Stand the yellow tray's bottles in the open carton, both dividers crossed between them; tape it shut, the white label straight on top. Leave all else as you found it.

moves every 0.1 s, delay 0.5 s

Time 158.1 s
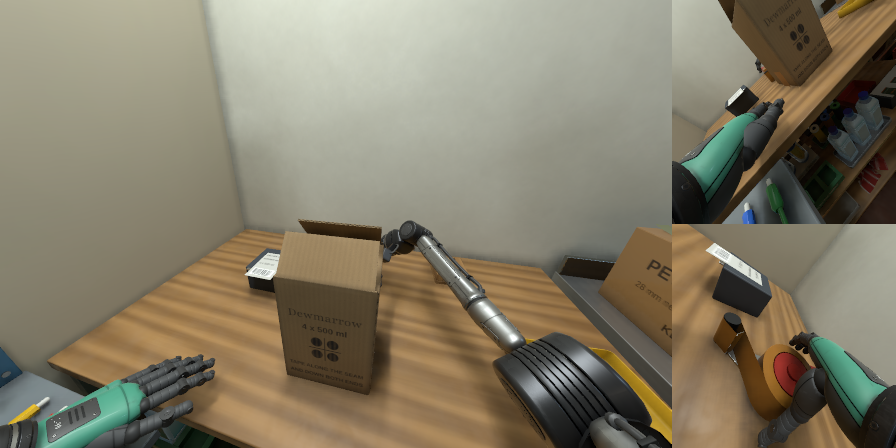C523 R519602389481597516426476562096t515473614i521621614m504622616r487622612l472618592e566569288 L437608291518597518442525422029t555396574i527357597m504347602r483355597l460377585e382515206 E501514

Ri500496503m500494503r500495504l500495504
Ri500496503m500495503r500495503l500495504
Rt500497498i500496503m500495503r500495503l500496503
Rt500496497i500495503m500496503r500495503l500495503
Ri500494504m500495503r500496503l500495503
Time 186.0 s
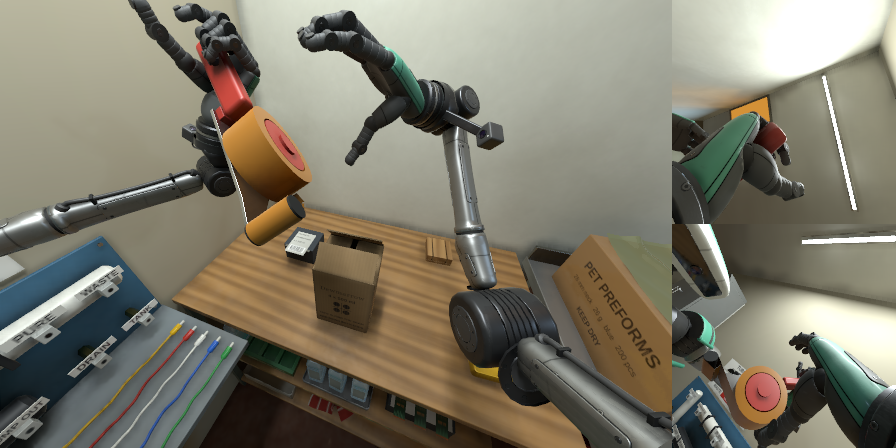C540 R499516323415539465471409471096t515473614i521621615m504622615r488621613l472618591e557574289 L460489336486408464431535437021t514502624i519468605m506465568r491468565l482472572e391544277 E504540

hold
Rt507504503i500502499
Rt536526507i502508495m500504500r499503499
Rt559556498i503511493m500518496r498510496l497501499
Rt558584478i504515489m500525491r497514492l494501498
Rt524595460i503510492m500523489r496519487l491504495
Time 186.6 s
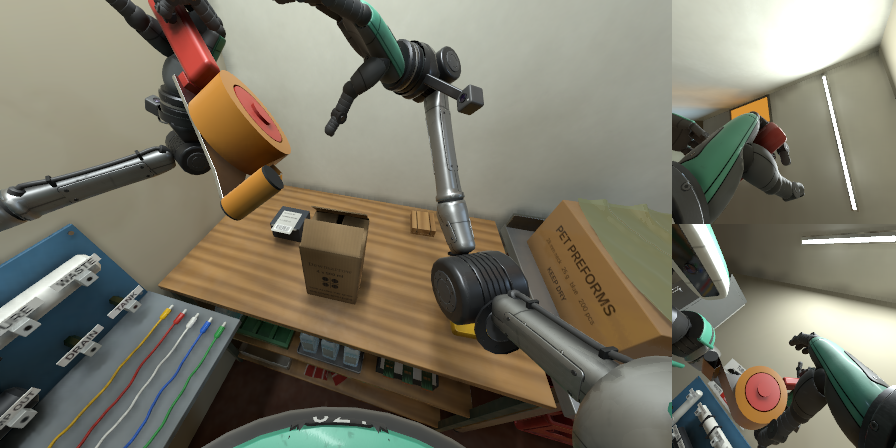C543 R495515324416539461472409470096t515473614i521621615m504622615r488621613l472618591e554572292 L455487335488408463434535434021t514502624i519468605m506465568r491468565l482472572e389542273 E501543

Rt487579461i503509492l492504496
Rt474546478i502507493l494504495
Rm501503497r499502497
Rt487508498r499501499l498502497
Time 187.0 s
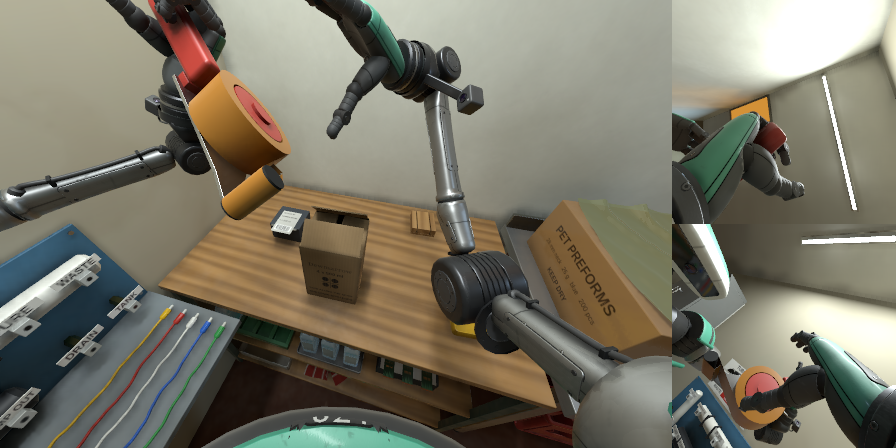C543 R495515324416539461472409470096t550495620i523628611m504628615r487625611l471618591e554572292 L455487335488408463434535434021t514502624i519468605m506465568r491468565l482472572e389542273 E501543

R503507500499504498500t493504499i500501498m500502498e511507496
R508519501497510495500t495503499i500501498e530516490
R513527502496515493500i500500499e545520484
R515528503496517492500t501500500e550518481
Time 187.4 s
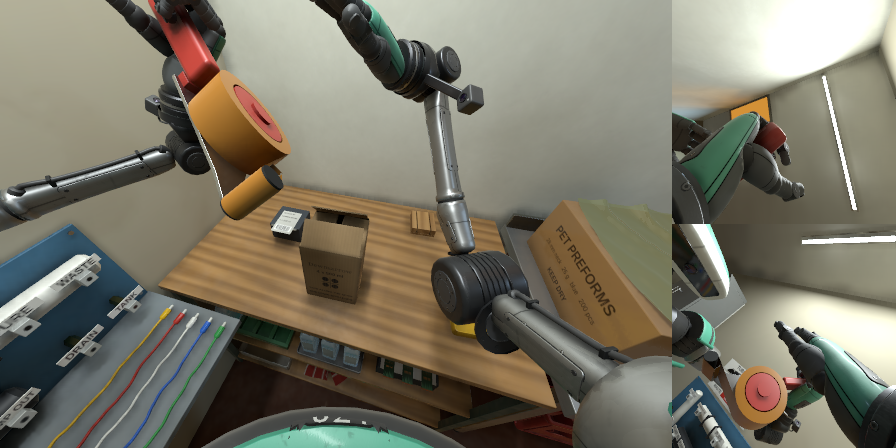C543 R495515324416539461472409470033t565599576i527642599m504651604r483644598l461621588e554572292 L455487335488408463434535434021t514502624i519468605m506465568r491468565l482472572e389542273 E501543

R514529502496516492500e544516479
R512529502495516492500i500500501e535516477
R511529503495516492500t499500500
R511528503496516492500
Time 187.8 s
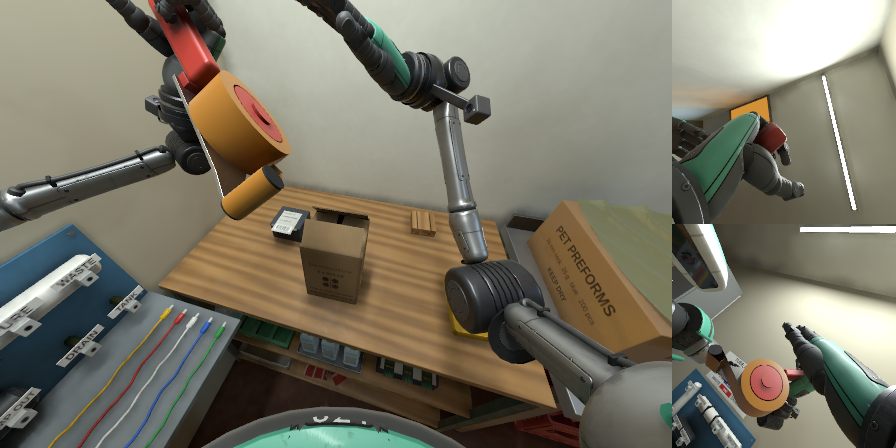C543 R497520324415542468465410475030t556604574i527644596m504654602r482645598l460623585e560576290 L455487335488408463434535434021t514502624i519468605m506465568r491468565l482472572e389542273 E501543

R512529503496516492500t499501500
R512529503496516492500
R512529503496516492500
R512528502496516492500t501500500
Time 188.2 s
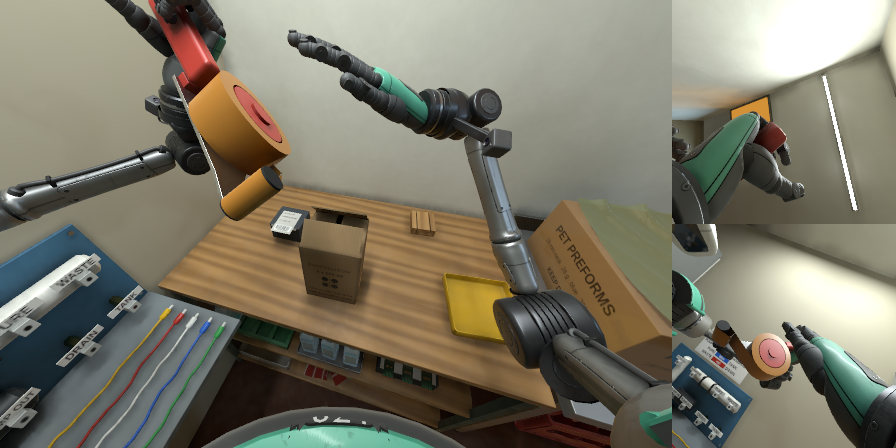C543 R501531326414549484452413489030t558603574i527644596m504654602r482645598l460623585e577583282 L455487335488408463434535434021t514503624i519468605m506465568r491468565l482472572e389542273 E501543

R512528503496517492500t499500500
R511528503497517492500t499500500
R511529503496516492500t500500501
R511529503496516492500t499501500
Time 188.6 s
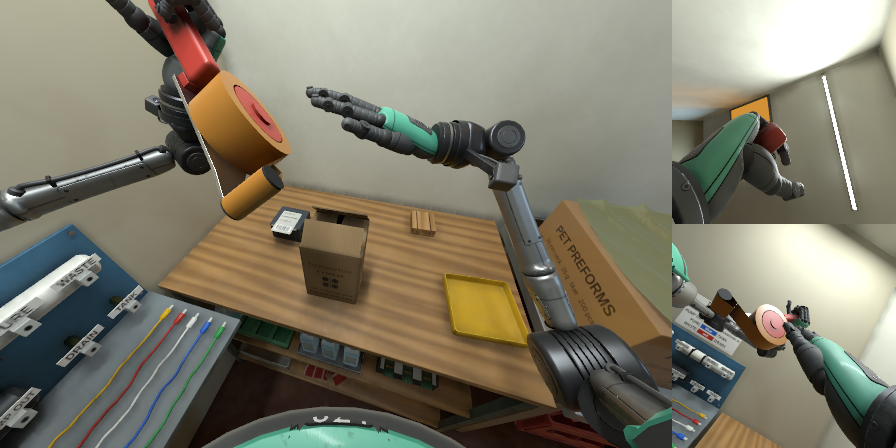C543 R507546329420560503441420510030t556604574i527644597m504654602r482645598l460623585e588588271 L455487335488408463434535434021t514502624i519468605m506465568r491468565l482472572e389542273 E501543

R511529504496516492500
R511529504496516492500t501500500
R510529503496516492500
R509529503496516492500
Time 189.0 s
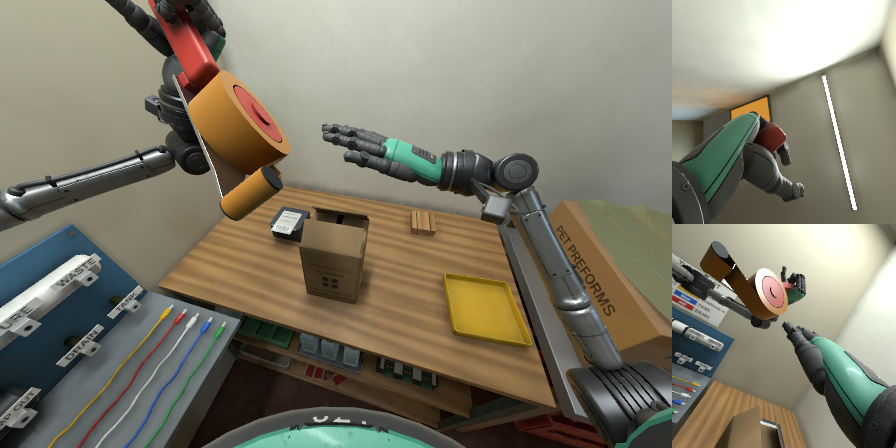C543 R512558331430569518437428529030t556604574i527644597m504654602r482645598l460623585e597590260 L455487335488408463434535434022t514503624i519468605m506465568r491468565l482472572e389542273 E501543

R509529503496517492500t499500500
R508530503496517491500
R506530503496516491500t498501500
R504531502496516491500
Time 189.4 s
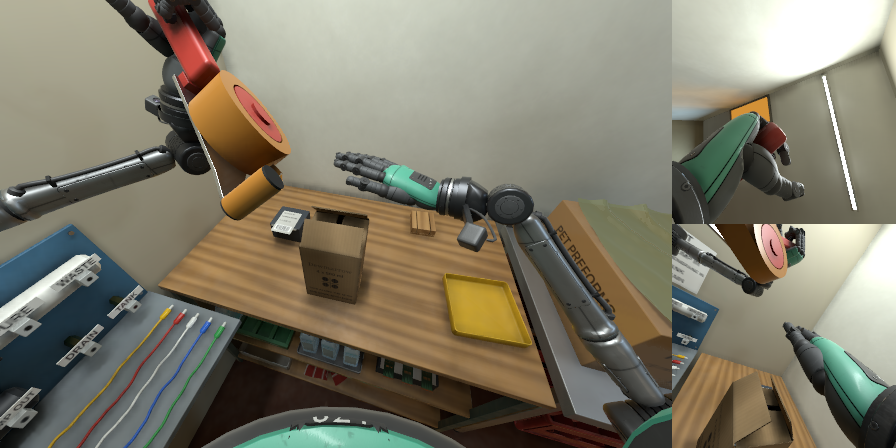C543 R517571333444578528438438549030t557604574i527644597m504654602r482645598l460623585e603590251 L455487335488408463434535434021t514502624i519468605m506465568r491468565l482472572e389542273 E501543

R502532501496516492500e477517488
R500532500496516492500t499500500
R499524500497512493500
R499511499499506496500
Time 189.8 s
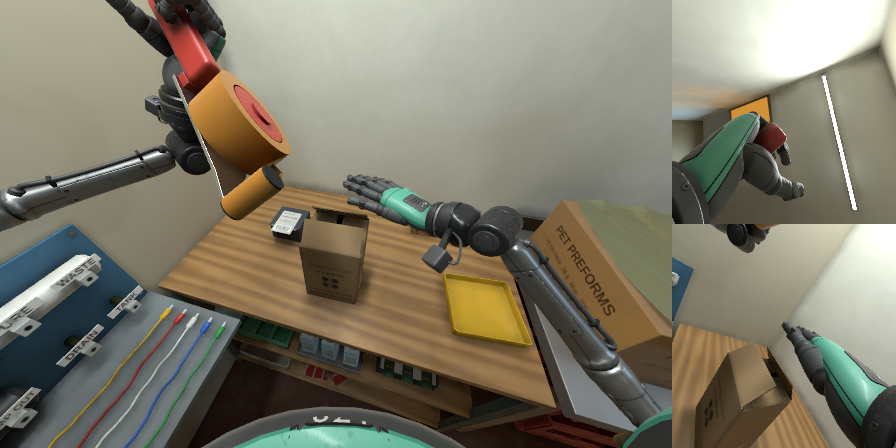C543 R521584335461585534446449566030t557603574i527644597m504654602r482645598l460623585e603592245 L455487335488408463434535434021t514502624i519468605m506465568r491468565l482472572e389542273 E501543

Rt501500500
R501499500
hold
hold
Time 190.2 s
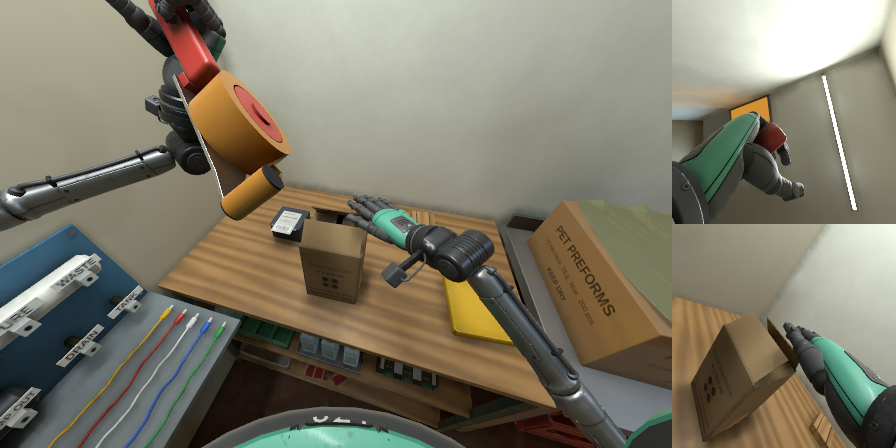C543 R523598335479591535458459581029t555604574i527644597m504654602r482645598l460623585e594599240 L455487335488408463434535434021t514502624i519468605m506465568r491468565l482472572e389542273 E501543

Rt501500500 L501494500500492498500
L504489501502484498500
L506488503502482499500
Rt499500500 L507488505501483500500
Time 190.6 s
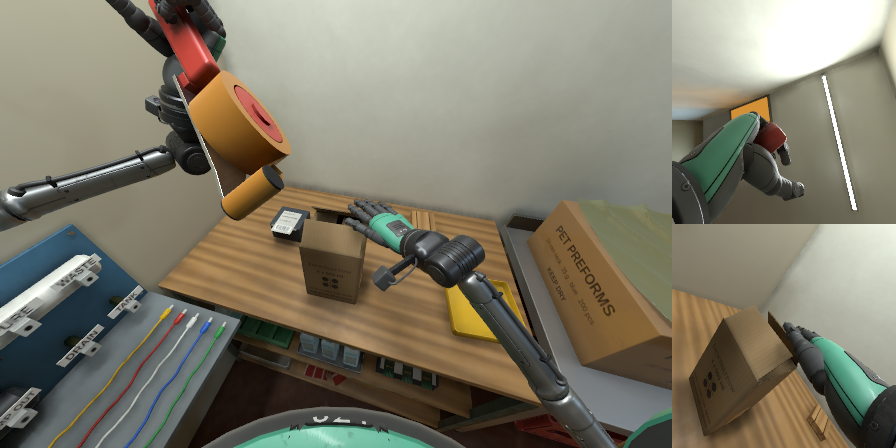C543 R523599335482592536459460582030t556604574i527644597m504654602r482645598l460623585e591600239 L455487335488408463434535434021t514502624i519468605m506465568r491468565l482472572e389542273 E501543

L507488506499482500500
L508487507499481501500
L508487509498482502500
Rt498501500 L508488510497482502500
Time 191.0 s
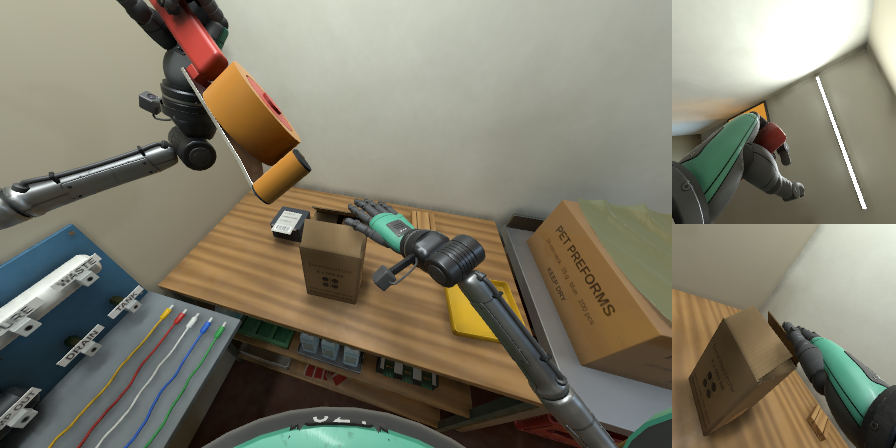C543 R523599335482592536459460582030t557603574i527644597m504654602r482645598l460623585e592600239 L456485335493409459444538426021t514502624i519468605m506465568r491468565l482472572e390543274 E501543

Rt500501500 L507489510497483503500
Rt501500500 L507489511497484504500e502495503
Rt500500501 L507491512496484505500e502494503
Rt501500500 L506492511496485505500m499497498l502499496e501494502
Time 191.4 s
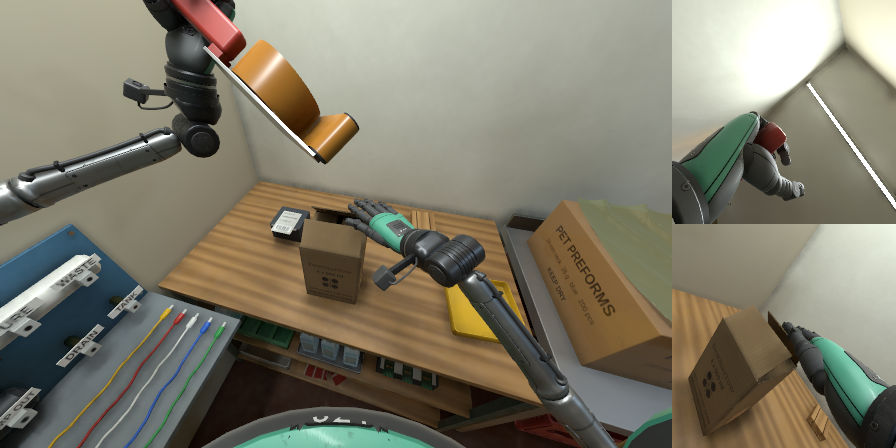C543 R523599335482592536459460582030t557603574i527644597m504654602r482645598l460623585e592600239 L460480338507409459465537414021t514502624i519468605m506465568r491468565l482472572e392542277 E501543

L504495507498491503500
Rt499500500 Lm498497499
Rt497501500 Lm499497498l501499496
Rt496501500 Lm499498497
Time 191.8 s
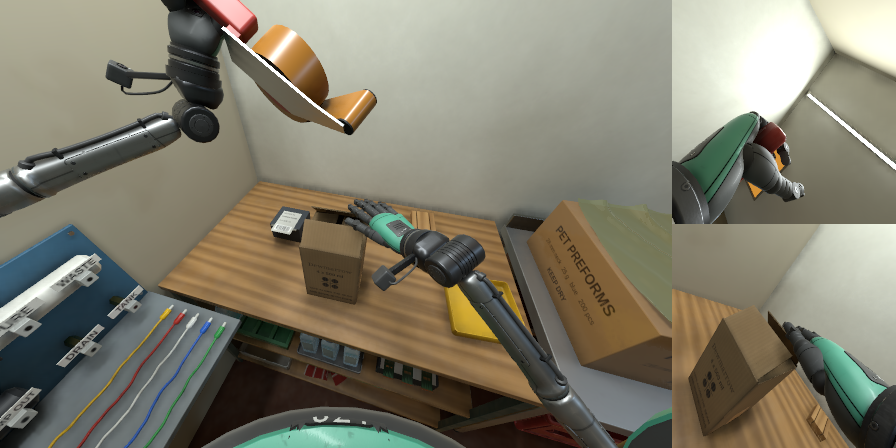C543 R523599335482592536459460582030t557604574i527644597m504654602r482645598l460623585e592600239 L464477344522409466485532406021t514502624i519468605m506465568r491468565l482472572e393541278 E501543

Rt496501500 Lm501499495
Rt501500500
hold
L499498498
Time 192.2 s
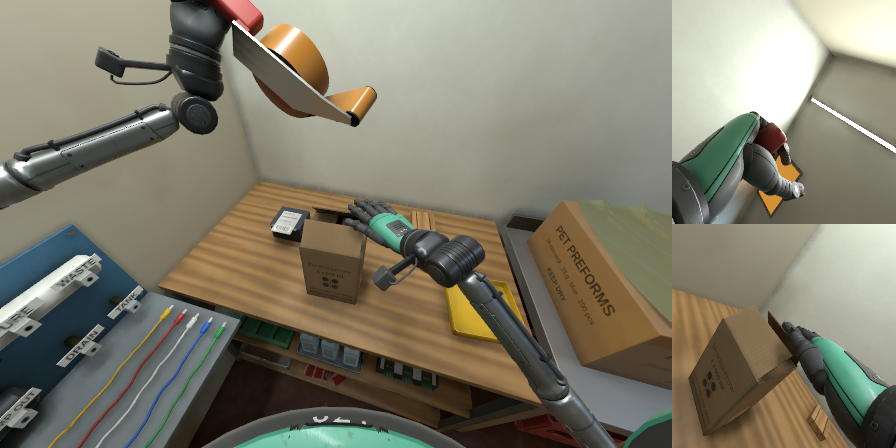C543 R523599335482592536459460582030t557603574i527644597m504654602r482645598l460623585e592600239 L465476347531409471494529404022t514502624i519468605m505463569r491468565l482472569e393540279 E501543

Ll502498497
L500498499
Lm501499495l501498497
Ll501498497
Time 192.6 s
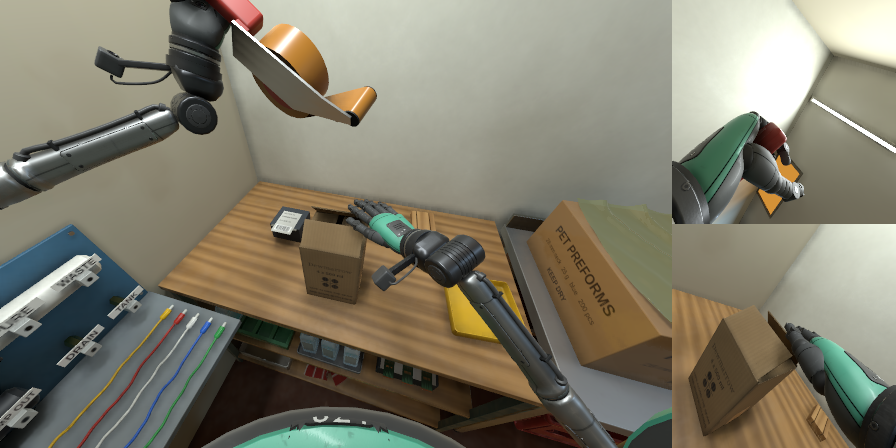C543 R523599335482592536459460582029t554604574i527644597m504654602r482645598l460623585e592600239 L465476347530409471494529404022t514502624i519468605m505464569r490468565l481471566e393540279 E501543

L500498499501499499500m501499494
L498497499501498499500l501498497
L493497498500496500500m500498497l501498497
L488497498500493500500e494504493
L483497497501490501500t500499500m499498497e492509489
L480498497501487502500e490510486
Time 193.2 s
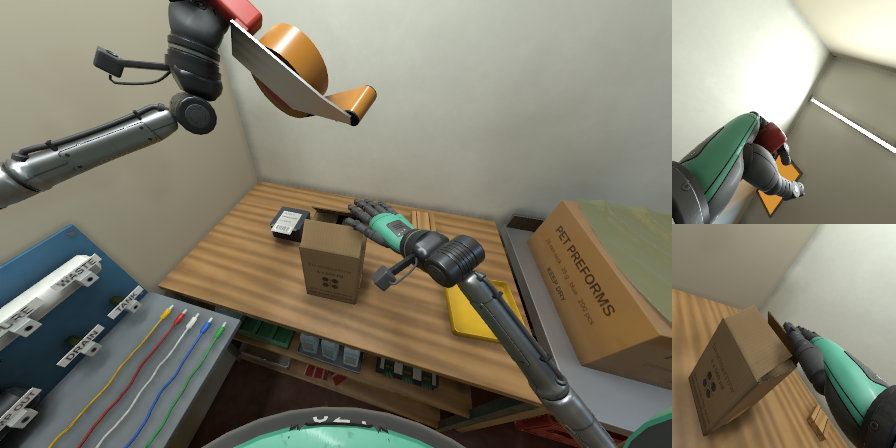C543 R523599335482592536459460582029t556604574i527644597m504654602r482645598l460623585e592600239 L465475347530409471494529404021t514502624i519468605m506464568r491468565l481469563e393540279 E501543

L475495496501484503500m499498496e489505484
L472498495500482504500m500499495e487507480
L469497494500480504500e486506477
L467498494500479505500e485505473
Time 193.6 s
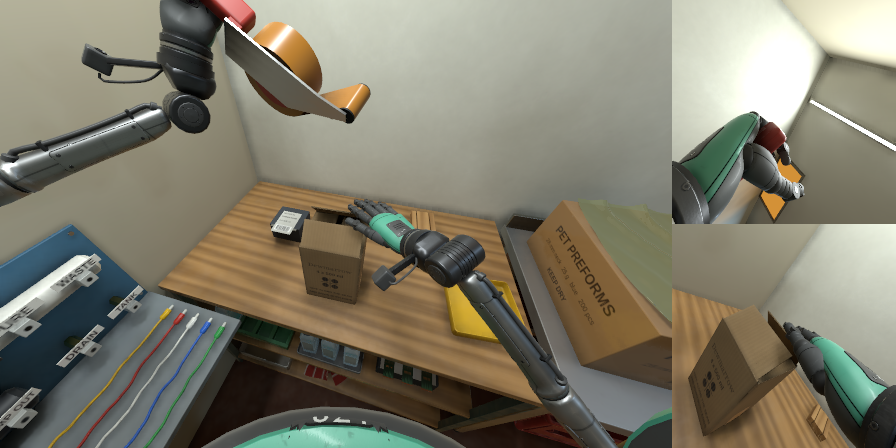C543 R523599335482592536459460582029t556604574i527644597m504654602r482645598l460623585e591600239 L462475346533410472499529404022t514502624i519468605m506463568r491468565l480468562e392540277 E501543

L465499493499479506500e486505471
L465500493499479506500e487501471
L467500493498479506500e487498469
L469499493498480506500e489494471
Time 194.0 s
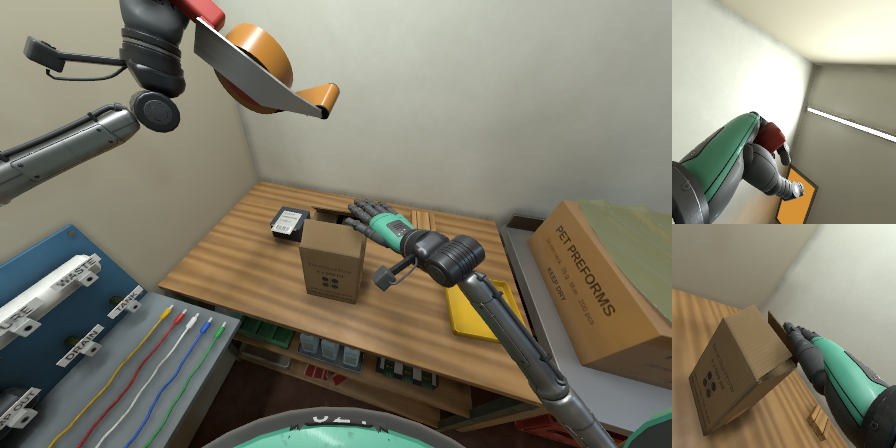C543 R523599335482592536459460582029t556604574i527644597m504654602r482645598l460623585e592600239 L453474345544412480519530407021t514501624i519468605m505463568r490468565l480468562e387543270 E501543

L473500494497482507500e491490472
L475502497496485507500e492485472
L476505501495489508500e495480474
L476507504494492508500e496477477
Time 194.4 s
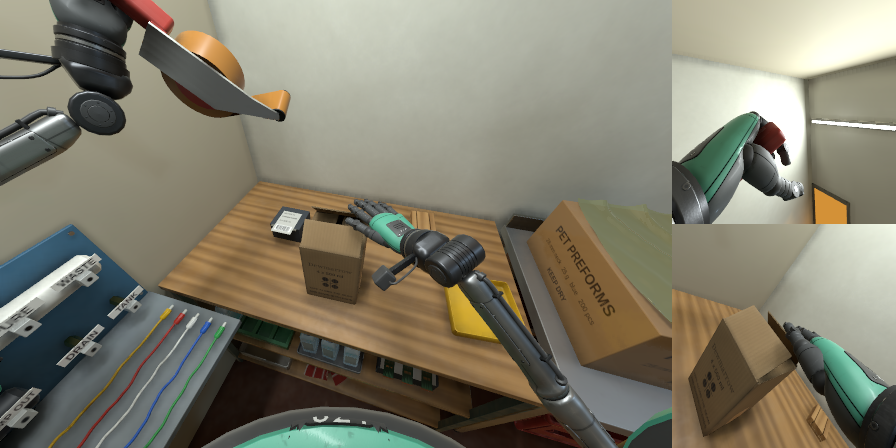C543 R523599335482592536459460582029t556604574i527644597m504654602r482645598l460623585e592600239 L438475344556417498544532416021t514501624i519468605m505464568r490468565l480468562e381544258 E501543

Re500499501 L480508508493494509500e498470480
L489509514491496512500e501466487
L503510520489499515500e502472495
L513506518491502512500e502486504
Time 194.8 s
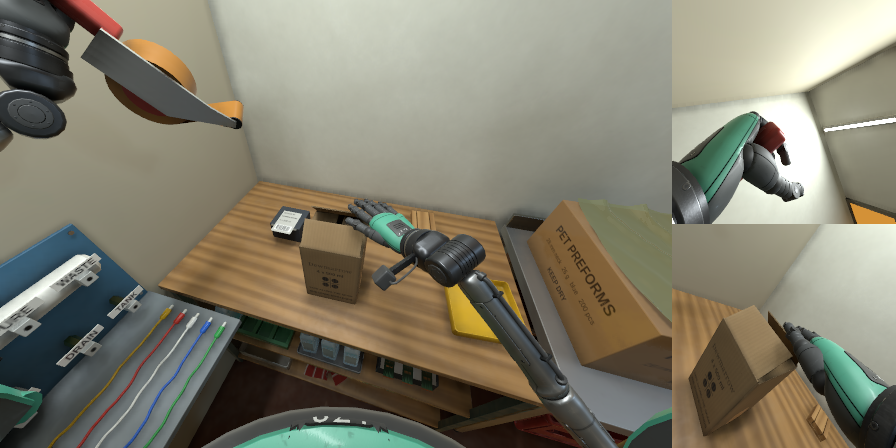C543 R523599335482592536459460582029t556604574i527644597m504654602r482645598l460623585e592600239 L426476343563424518561533428021t514502624i519468605m505464568r490468565l480468562e377539245 E501543

R501500500 L515503513494503507500e502492507
L516504512496503506500m501497498
L519505511496504506500
L524506512496505507500e507477512
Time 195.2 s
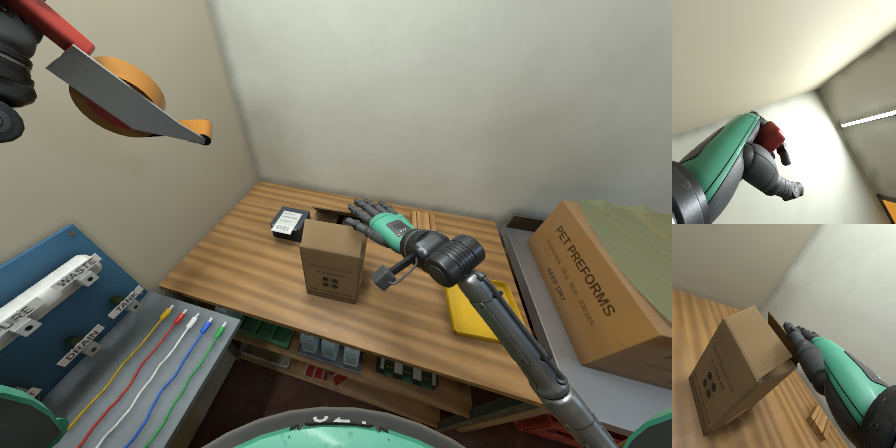C543 R523599335482592536459460582029t556604574i527644597m504654602r482645598l460623585e592600240 L417481347570436533563534430021t514501624i519468605m505463567r490468565l480468562e376527237 E501543

L528507514496506507500m501498496e508479516
L531510515496506507500t500499500m500499495e509481519
L533512515496507507500e510483520
L534514514496508507500e511486521
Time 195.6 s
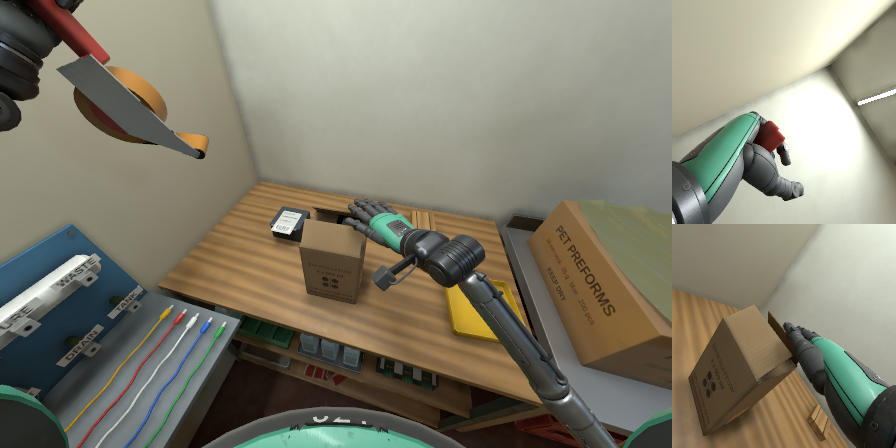C543 R523599335482592536459460582029t556604574i527644597m504654602r482645598l460623585e592600239 L423485354579450536556534425021t514502624i519468605m505463567r490467564l480468562e377521239 E501543

L535515512497508506500e511490522
L534514510497507506500e511492521
L532514509497507506500e510494520
L530514507498506506500e510496519
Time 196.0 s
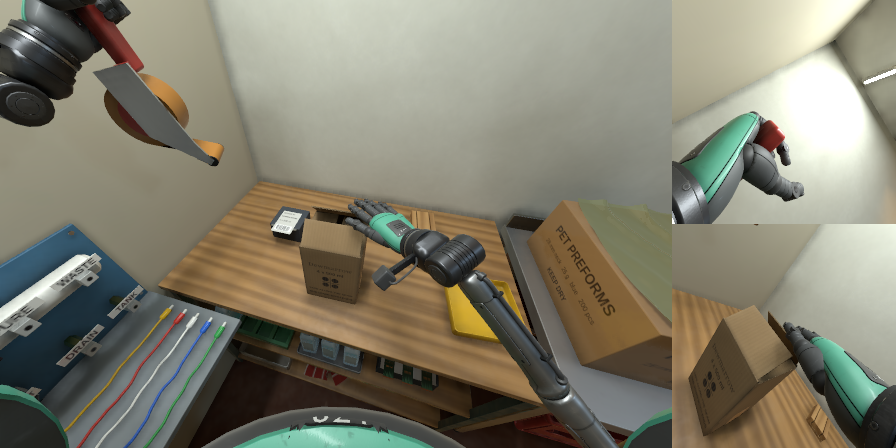C543 R523599335482592536459460582029t556604574i527644597m504654602r482645598l460623585e592600240 L434489359586459532546535418022t514502624i519468605m506462567r491467564l480468562e381513246 E501543

L527513505499506505500e509497516
L523511504499505504500e508499514
L519509503499504503500e506499511
L515507502499503503500e504499507
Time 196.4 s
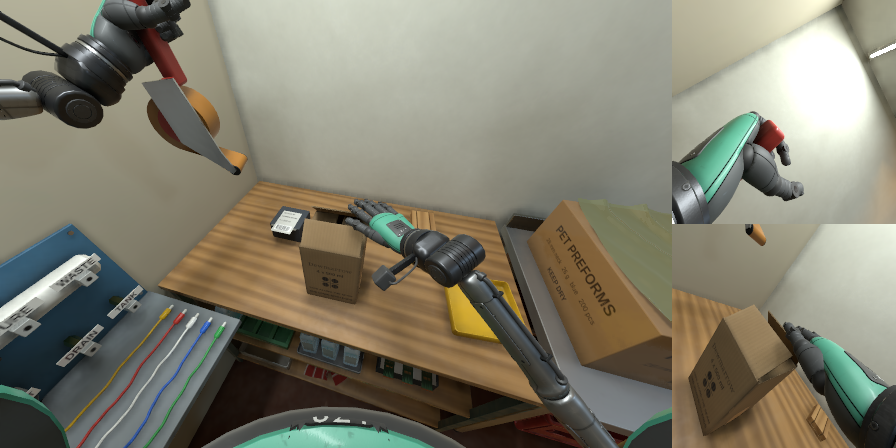C543 R523599335482592536459460582029t556604574i527644597m504654602r482645598l460623585e592600239 L448496364592468523534534412021t514501624i519468605m506463566r490467564l480468562e385508256 E501543

L509504501499502503500e503499504
L504501500499501503500
L501499499500500503500
hold
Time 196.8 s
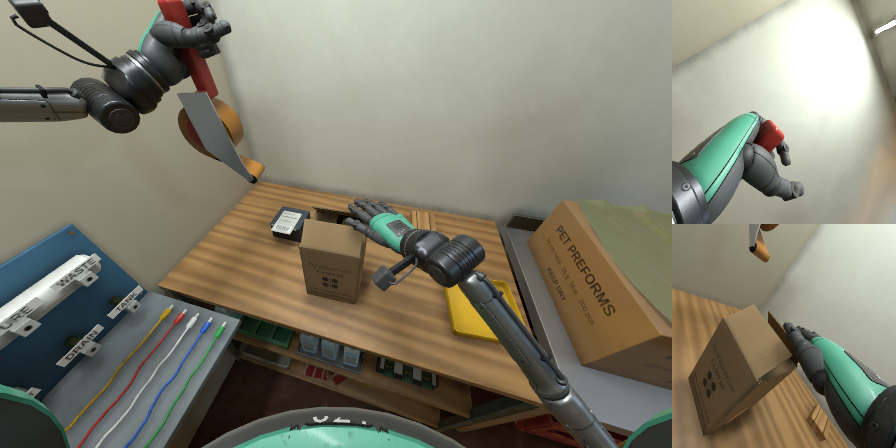C543 R523599335482592536459460582029t556604574i527644597m504654602r482645598l460623585e592600239 L459502367595474515524534409021t514501624i519468605m506463566r490467564l480468562e389507263 E501543

hold
L501499499
L490500492498496502500
L471502478494490502500
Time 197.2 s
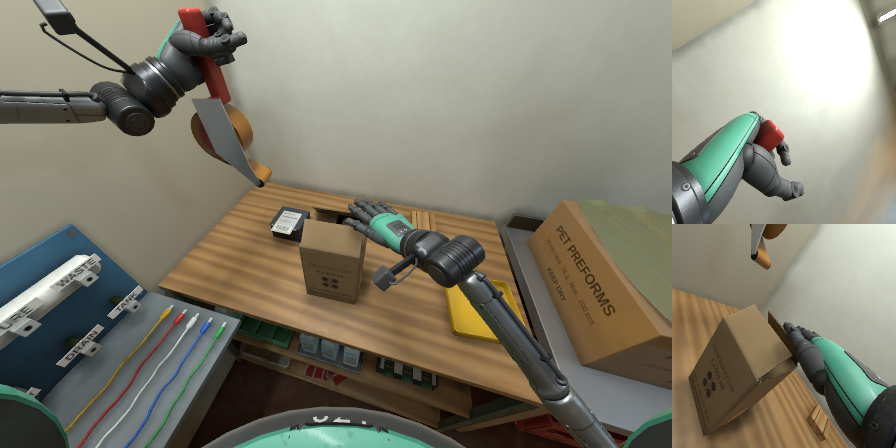C543 R523599335482592536459460582029t556604574i527644597m504654602r482645598l460623585e592600239 L463505368596476513520533408021t514501624i519468605m506463566r490467564l480468562e391507266 E501543

L457504467491487501500m500497498
L456505463491487501500m499497498
L462505466493489501500m499497499
L469505472495491500500m499497498
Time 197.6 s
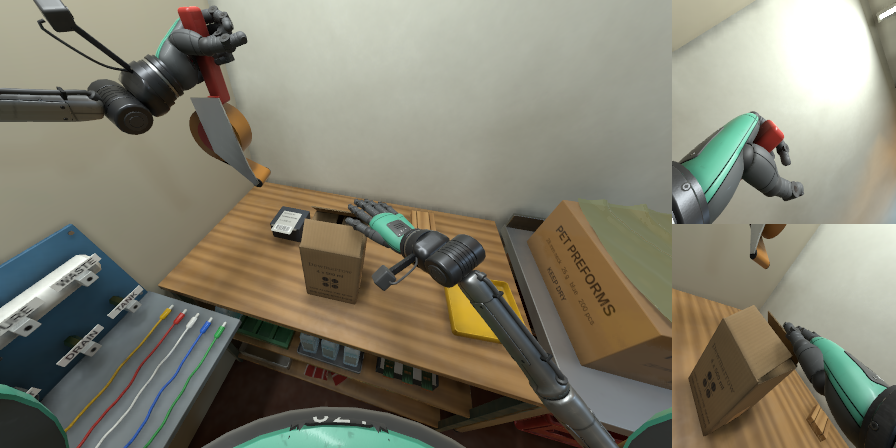C543 R523599335482592536459460582029t556604574i527644597m504654602r482645598l460623585e592600239 L463505368597477513520533408021t514501624i519468605m506463566r490467564l480468562e391507266 E501543

L474506477497492500500e505585473
L476507479499494499500m500498496e514574479
L476508476501495498500e519560478
L476510475504497497500e525557480
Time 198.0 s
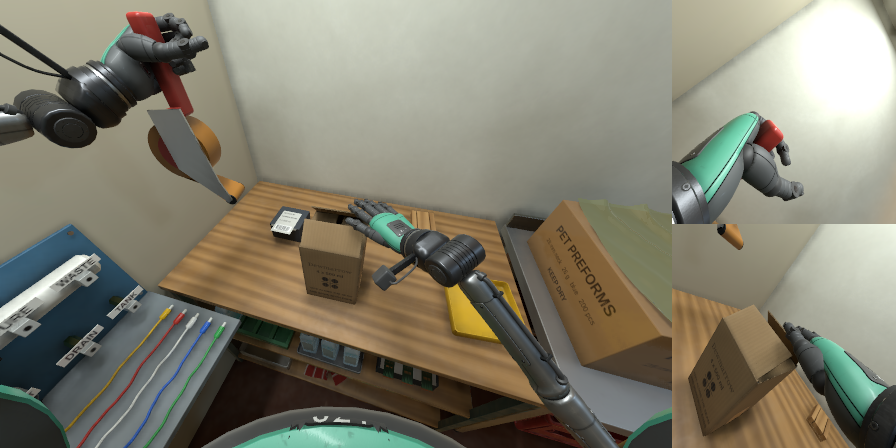C543 R523599335482592536459460582029t556604574i527644597m504654602r482645598l460623585e592600239 L449507357593480531535524409021t514501624i519468605m506462566r490467564l480468562e378522246 E501543

L478511477508498497500e536563490
L483513481511501496500m501498497e550569504
L490515487513503496500m501498496e561566515
L498516493514505498500m502498496e562552522
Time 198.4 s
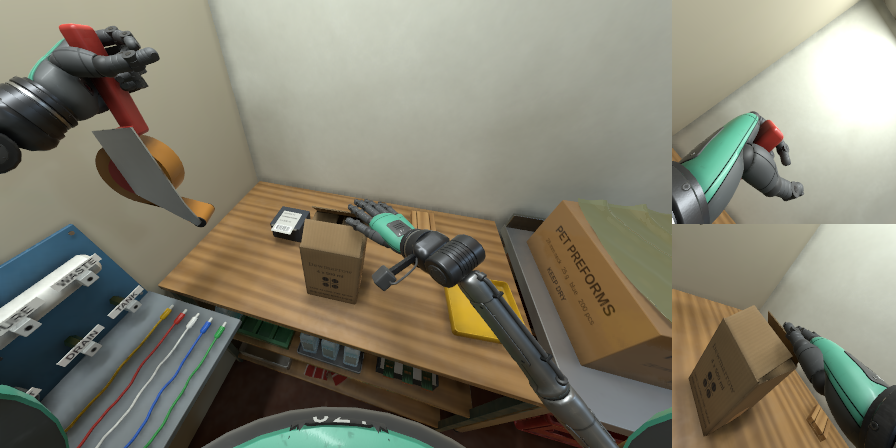C543 R523599335482592536459460582029t556604574i527644597m504654602r482645598l460623585e592600239 L436509347588479542546519413022t514501624i519468605m505461567r490467564l480468562e379557233 E501543

L504517497515505499500m501499495e557537524
L510518502513505501500
L514519506511504504500m500499495
L520521512508503507500
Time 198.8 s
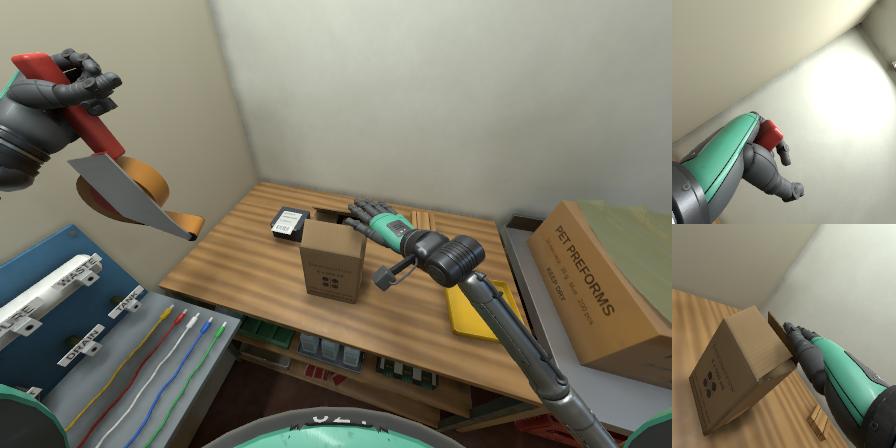C543 R523599335482592536459460582029t556604574i527644597m504654602r482645598l460623585e592600240 L427514337585469542550524417022t514502624i519468605m505461566r490467564l480468562e395584229 E501543

L525522517504502509500
L529522521501501511500
L532523524499500512500
L535522525498500512500
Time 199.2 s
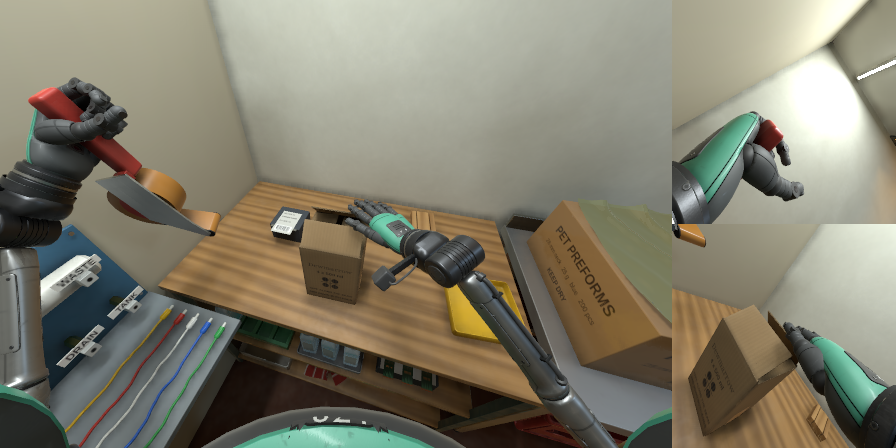C543 R523600335482592536459460582029t556604574i527644597m504654602r482645598l460623585e592600239 L428521335586459529546540420021t514501624i519468605m506462566r490467564l480468562e418601238 E501543

L536521525496500511500
L535519524495501509500
L534517522494501507500
L533514519494502505500
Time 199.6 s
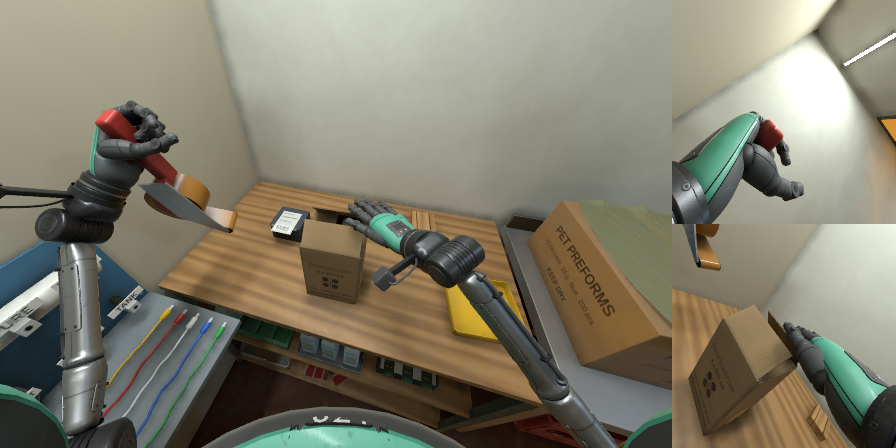C543 R523599335482592536459460582029t556604574i527644597m504654602r482645598l460623585e592600239 L438531341591467523538550422021t514501624i519468605m506462566r490467564l480468562e426603244 E501543

L531513517493504502500
L530511515493505499500
L529510513493505498500
L528508511493505497500
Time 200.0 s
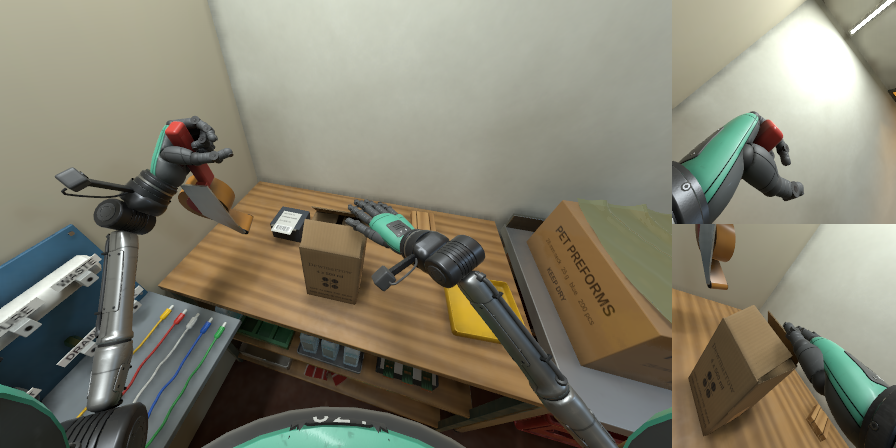C543 R523599335482592536459460582029t556604574i527644597m504654602r482645598l460623585e592600239 L453541352595481523530551419021t514501624i519468605m506462566r490467564l480468562e427602249 E501543

L527508510493506496500e506499510
L520505507495505497500e505499507
L509502503497502499500e501499503
Le497499500
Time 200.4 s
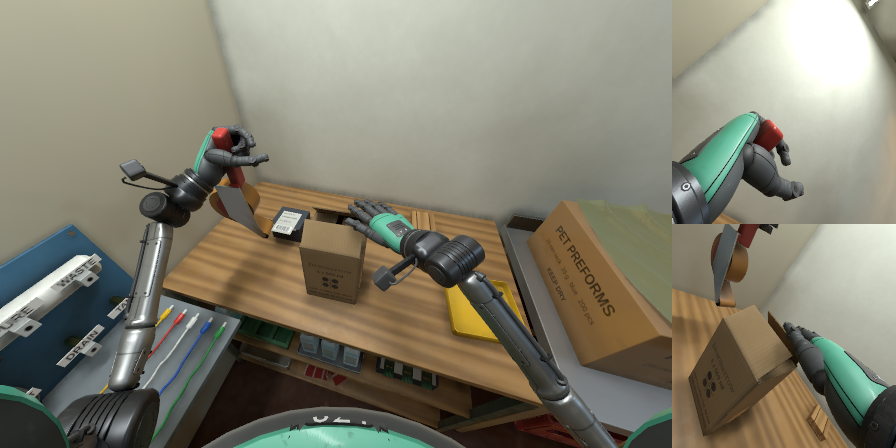C543 R523599335482592536459460582029t556604574i527644597m504654602r482645598l460623585e592600239 L467547360597484519524544413021t514501624i519468605m506462566r490467564l480468562e429602254 E501543

hold
hold
R499506500
R498515501501501500500
